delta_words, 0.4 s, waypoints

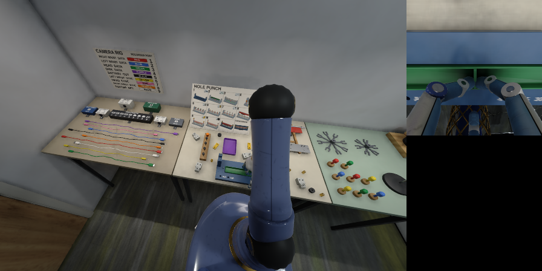R 255 759 321, -1 100 -7, 77 -4 -64, 40, tips 0 -7 146, 7 6 146, -58 33 146. Base. Camera 790, 0 79 62, 100 0 0

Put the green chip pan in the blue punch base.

R down 9 away 1 tipaway 0 close 15t500508496i489491493m500500500 B500501501
